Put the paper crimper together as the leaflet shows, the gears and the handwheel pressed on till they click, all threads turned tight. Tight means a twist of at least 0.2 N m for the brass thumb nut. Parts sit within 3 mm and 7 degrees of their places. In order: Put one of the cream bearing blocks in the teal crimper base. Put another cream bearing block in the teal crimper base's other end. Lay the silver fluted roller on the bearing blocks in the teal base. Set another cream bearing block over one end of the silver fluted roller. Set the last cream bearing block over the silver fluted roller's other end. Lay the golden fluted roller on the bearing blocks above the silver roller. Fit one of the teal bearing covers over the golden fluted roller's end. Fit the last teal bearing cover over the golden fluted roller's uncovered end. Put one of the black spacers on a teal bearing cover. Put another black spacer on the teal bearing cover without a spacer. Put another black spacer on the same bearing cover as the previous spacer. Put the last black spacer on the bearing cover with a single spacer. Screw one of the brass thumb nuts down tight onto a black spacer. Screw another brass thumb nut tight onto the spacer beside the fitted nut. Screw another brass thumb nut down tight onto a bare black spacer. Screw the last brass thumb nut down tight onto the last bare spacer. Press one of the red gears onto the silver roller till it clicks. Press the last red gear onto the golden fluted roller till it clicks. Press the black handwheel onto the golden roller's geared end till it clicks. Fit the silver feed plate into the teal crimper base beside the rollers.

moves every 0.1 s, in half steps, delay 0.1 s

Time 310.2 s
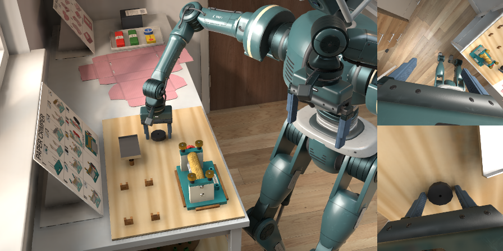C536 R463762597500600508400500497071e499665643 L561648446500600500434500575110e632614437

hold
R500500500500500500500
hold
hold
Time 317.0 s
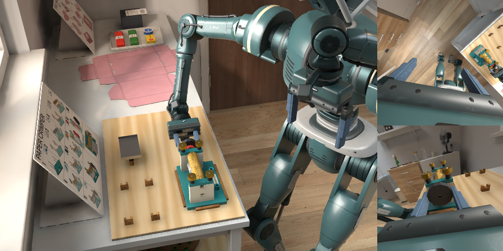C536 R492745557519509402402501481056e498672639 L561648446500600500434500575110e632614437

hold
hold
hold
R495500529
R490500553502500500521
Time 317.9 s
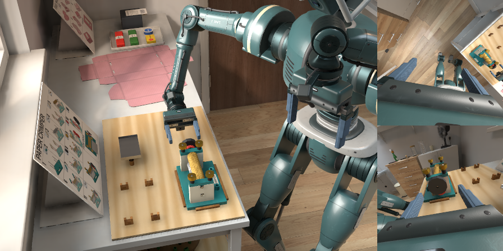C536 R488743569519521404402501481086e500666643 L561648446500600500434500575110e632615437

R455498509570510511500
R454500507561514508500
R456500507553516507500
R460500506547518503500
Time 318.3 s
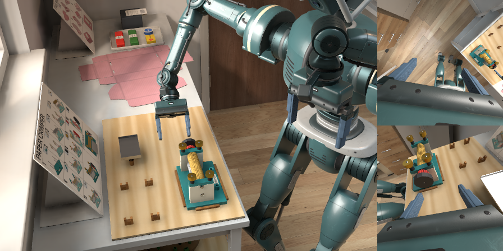C536 R479743571509564423401501489086e506652649 L561648446500600500434500575110e632614437

R464498506540518502500
R466498506538518500500
R466498506536520498500
R464498504536526496500
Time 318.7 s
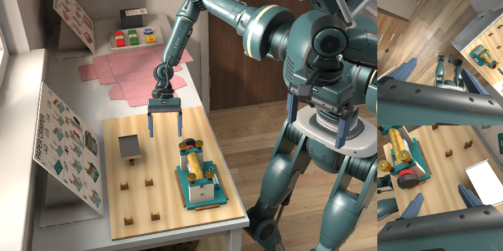C536 R471743571500583445400501502086e505647647 L561648446500600500434500575110e632614437

R460496504536530494500
R458494504536534494500
R448492507537546492500
R443492508539560488500
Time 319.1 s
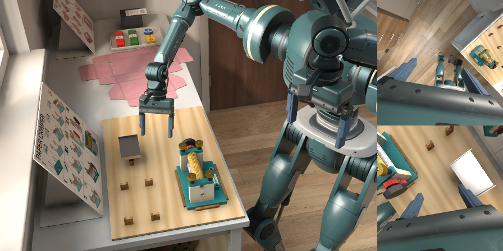C536 R463742572493595469403501524086e501651645 L561648446500600500434500575110e632614437

R440490504535570484500
R444492502528574483500
R447494497520578484500
R451496493513578487500
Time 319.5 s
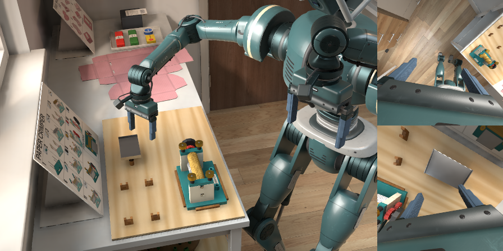C536 R450740573495600495427500569086e497674638 L561648446500600500434500575110e632614437

R457500492507576491500
R461504492503570494500
R469510495502552498500
R479514496500530500500
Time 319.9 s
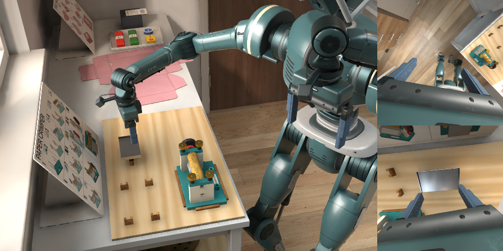C536 R441740571501600500472500596086e493685627 L561648446500600500434500575110e632614437

R492512497500512500500
hold
hold
hold
R502520500
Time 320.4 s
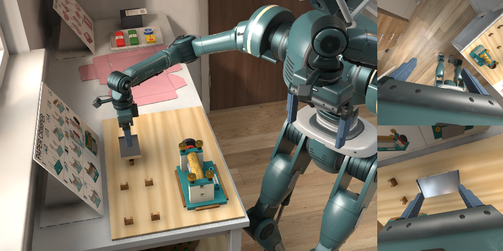C536 R440742571501600501481500598086e492687624 L561648446500600500434500575110e632614437

R502540498
R502550498
R500542498
R500526500
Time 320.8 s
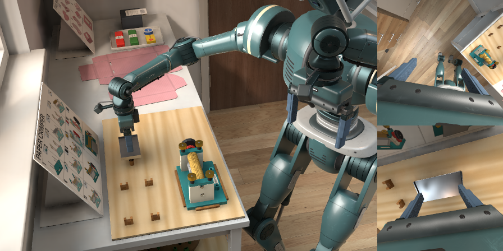C536 R440748570501600501480500598086e492689623 L561648446500600500434500575110e632615437

R500512500500500500513
hold
hold
hold
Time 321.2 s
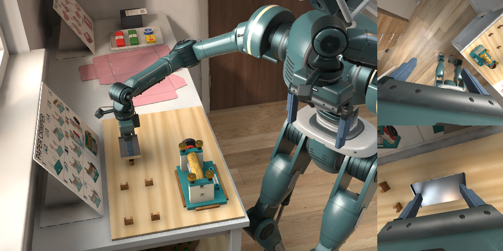C536 R440752570501600501481500598096e493690622 L561648446500600500434500575110e632614437

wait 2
R500476502
R504450500
R529432487
R557432472
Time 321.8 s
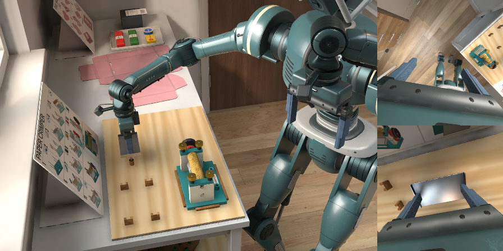C536 R440748570501600501481500598096e492688624 L561648446500600500434500575110e632615437

R574440462
R582446457
R586452457
R588454457
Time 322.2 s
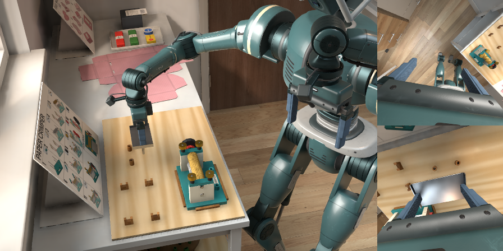C536 R454735564501600501481499598096e493685627 L561648446500600500434500575110e632614437

R590456454
R590456452e490504479
R592456452e483496474
R590458452e475484468
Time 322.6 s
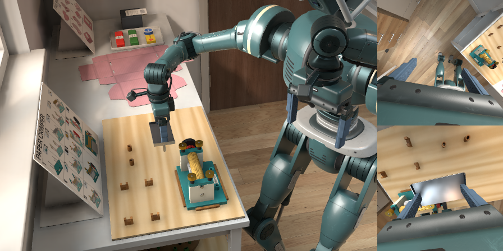C536 R473726555501600501481499598096e492685626 L561648446500600500434500575110e632614437

R592462452e470478463
R592466454e469478455
R595472452e469484439
R594482452e469484433
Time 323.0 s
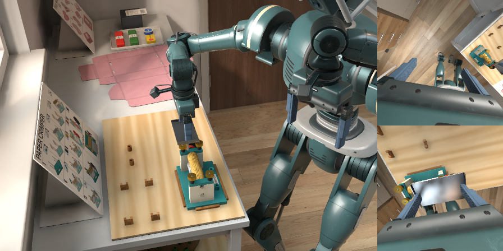C536 R492718545501600501481499598096e486681618 L561648446500600500434500575110e632614437

R592504452e472486428
R584528457e481500432
R557560472e498522458
R529582485
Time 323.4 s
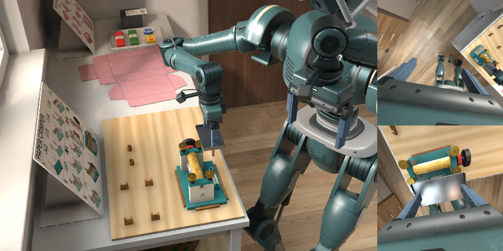C536 R511719536501600501481499598096e481679603 L561648446500600500434500575110e632615437

R510590495
R502584500
R500562500
R500538500
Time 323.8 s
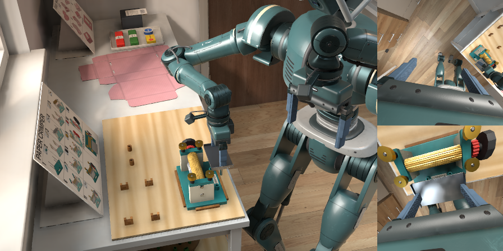C536 R515737534501600501481500598096e484687602 L561648446500600500434500575110e632614437

R500516500
hold
hold
R500498500
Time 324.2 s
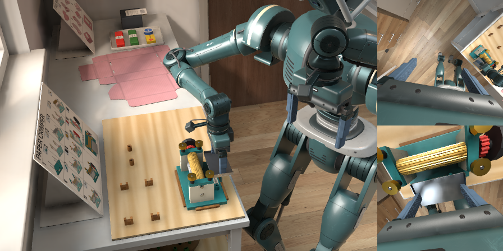C536 R515742534501600500481500598096e485689603 L561648446500600500434500575110e632614437

hold
R496500498
R492502497
R490502497
R490502497
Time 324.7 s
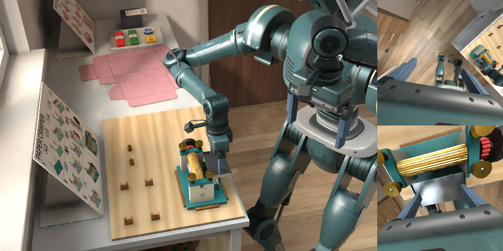C536 R514743534501600500481500598096e485689603 L561648446500600500434500575110e632614437

R490502497
R490502497
R494506499
R498508500
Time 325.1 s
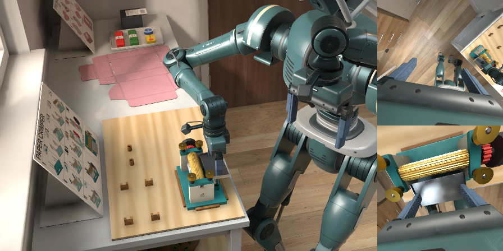C536 R512744533501600500481500598096e485689603 L561648446500600500434500575110e632614437

R500510502
R500510500
R500510500
R500510500
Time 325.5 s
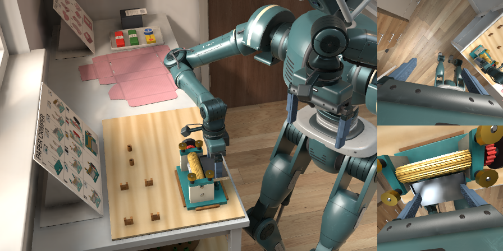C536 R512746533501600500481500598096e485689604 L561648446500600500434500575110e632614437

R500510500
R500510500
hold
hold
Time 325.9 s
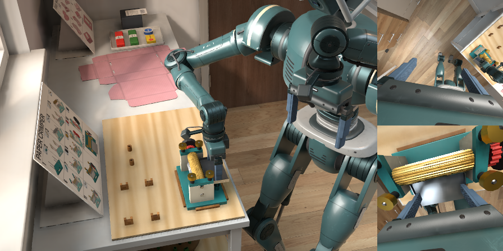C536 R512748533501600500481500598096e486690604 L561648446500600500434500575110e632614437

R500498500500500500490
hold
R500500500500500500497
hold
